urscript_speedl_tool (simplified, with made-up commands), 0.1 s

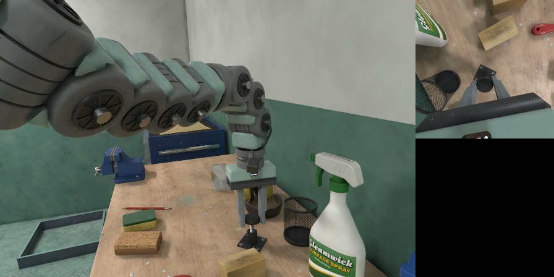R 87 365 623, -1 100 1, -99 0 -16, 40. Base. Camera 434, -2 23 97, 100 7 0

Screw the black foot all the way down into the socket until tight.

speedl(in_tool([0.003, -0.002, 0.001, -0.08, -0.01, 0.39]), a=5)
rq_move(138)
set_base([0.000, 0.000, 0.00])
